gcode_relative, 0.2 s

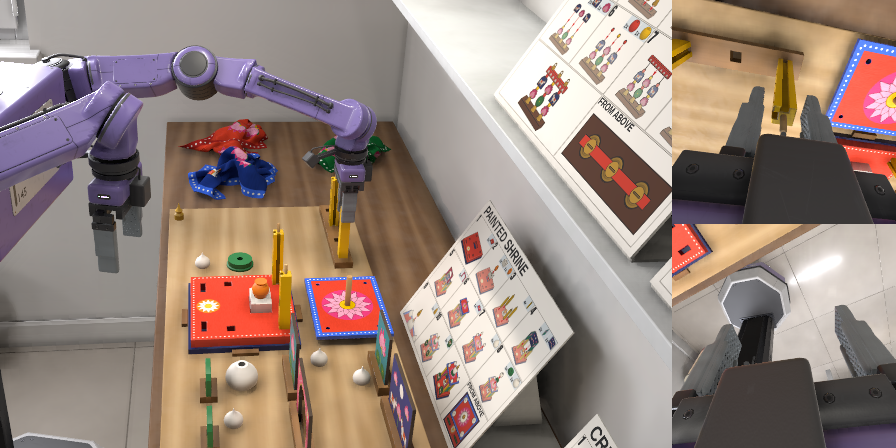R 390 -277 341, 0 0 -100, 0 -100 0, 94. L 682 268 140, 0 0 -100, 27 -96 0, 38. Base. Camera 798 -1315 1012, -7 87 -50, 99 12 6

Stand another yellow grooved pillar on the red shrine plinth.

T2 G91 G1 X0.0 Y0.0 Z0.0 A0.0 B0.0 C0.0 S0.0
